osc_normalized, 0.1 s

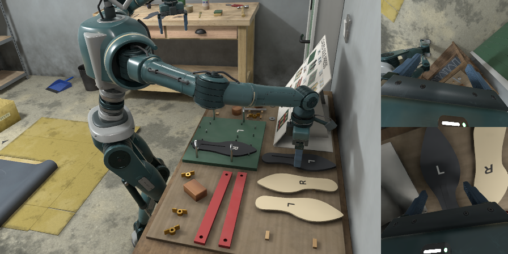R 487 -520 50, -1 1 -100, -60 -80 0, 89. L 347 322 286, 0 1 -100, 99 -12 -1, 110. Base. Camera -94 -1243 730, 25 81 -53, 94 -34 -8

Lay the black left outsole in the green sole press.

[0.000, -0.002, -0.035, -0.001, -0.007, -0.001, -0.61, 0.000, 0.000, 0.000, 0.000, 0.000, 0.000, -1.00, 0.000, 0.000, 0.000]
